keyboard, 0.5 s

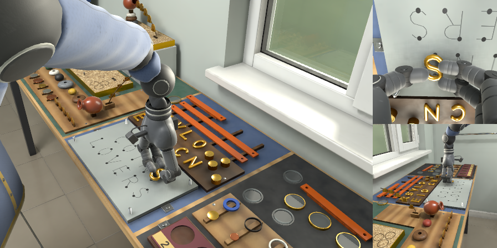R -53 612 701, 1 100 -1, -55 1 84, 14, tips 0 -21 159, 15 14 160, -15 16 160. Base. Camera 623, 1 55 84, 100 -2 0

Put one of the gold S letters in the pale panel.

> f4 x14 index 0 1 0
